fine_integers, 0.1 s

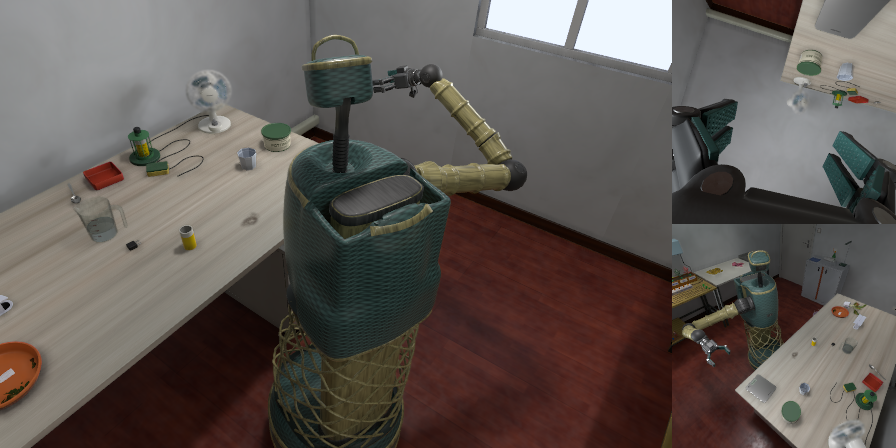R 607 -620 428, 87 35 -35, -36 93 4, 112. Base. Camera -948 593 1350, 64 -41 -65, -54 -84 0
60660,-62009,42822,-3276,19111,2832,11196,0,0,0

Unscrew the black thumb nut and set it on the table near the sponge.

60675,-61799,42862,-3266,19107,2811,11200,3163,178,1272
